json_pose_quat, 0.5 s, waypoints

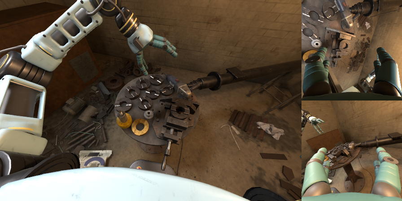R 268 -496 993, 78 62 -7, 58 -76 -29, 112, tips 19 -66 131, 19 66 131, -19 66 131, -19 -66 131. L 476 34 1112, 11 -61 -78, 11 -78 62, 112, tips 19 66 131, 19 -66 131, -19 -66 131, -19 66 131. Base. Head 9 54. Camera 124 10 1338, 58 9 -81, 15 -99 0
{"right": {"position": [0.268, -0.496, 0.993], "rotation": [0.316, -0.719, -0.136, -0.604], "gripper": 0.112, "thumb": [0.019, -0.066, 0.131], "index": [0.019, 0.066, 0.131], "middle": [-0.019, 0.066, 0.131], "ring": [-0.019, -0.066, 0.131]}, "left": {"position": [0.476, 0.034, 1.112], "rotation": [0.327, 0.942, 0.068, 0.033], "gripper": 0.112, "thumb": [0.019, 0.066, 0.131], "index": [0.019, -0.066, 0.131], "middle": [-0.019, -0.066, 0.131], "ring": [-0.019, 0.066, 0.131]}, "base": [0.000, 0.000, 0.000], "head": [0.150, 0.941]}

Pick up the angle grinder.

{"right": {"rotation": [0.316, -0.718, -0.137, -0.604]}, "left": {"position": [0.513, 0.049, 1.122], "rotation": [0.220, 0.961, 0.067, 0.155]}}
